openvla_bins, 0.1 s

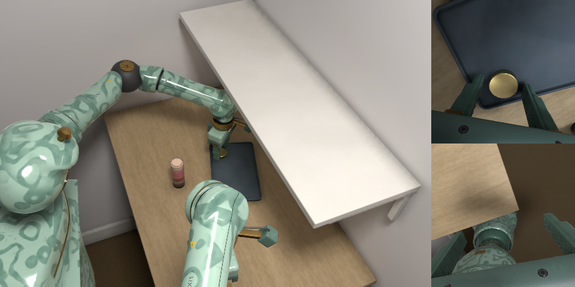R 0 238 746, -1 68 74, 24 72 -65, 110. L 18 22 1345, -3 68 74, -46 64 -61, 55. Base. Camera 1033, 1 -68 -74

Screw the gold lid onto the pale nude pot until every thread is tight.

128 128 128 128 128 128 255 128 129 128 128 128 128 127 128 128 128
